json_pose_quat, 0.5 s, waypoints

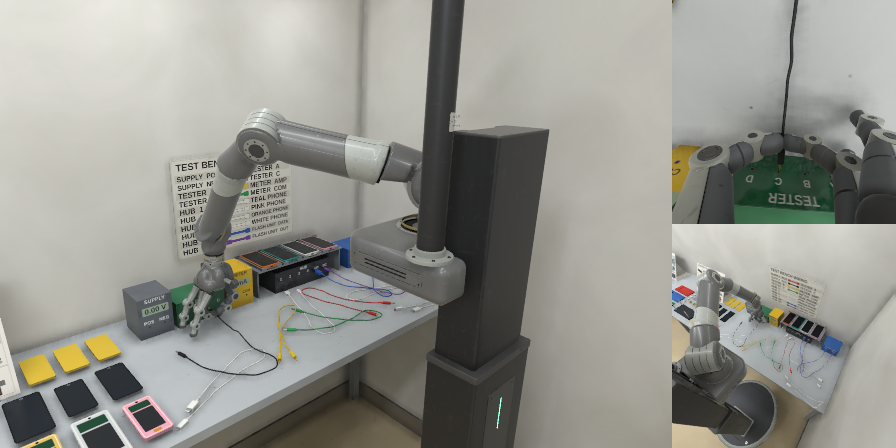R 629 255 31, 5 0 -100, -8 100 0, 0, tips 0 -12 158, 30 94 176, 0 7 160, -30 94 176. Base. Camera -559 854 721, 71 -64 -30, -67 -74 1
{"arm": {"position": [0.629, 0.255, 0.031], "rotation": [0.027, -0.040, 0.999, 0.000], "gripper": 0.000, "thumb": [0.000, -0.012, 0.158], "index": [0.030, 0.094, 0.176], "middle": [0.000, 0.007, 0.160], "ring": [-0.030, 0.094, 0.176]}, "base": [0.000, 0.000, 0.000]}

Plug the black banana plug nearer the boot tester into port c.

{"arm": {"position": [0.638, 0.254, 0.027], "rotation": [0.027, -0.040, 0.999, 0.001], "thumb": [0.000, -0.004, 0.153], "index": [0.030, 0.095, 0.176], "middle": [0.000, -0.007, 0.151]}}
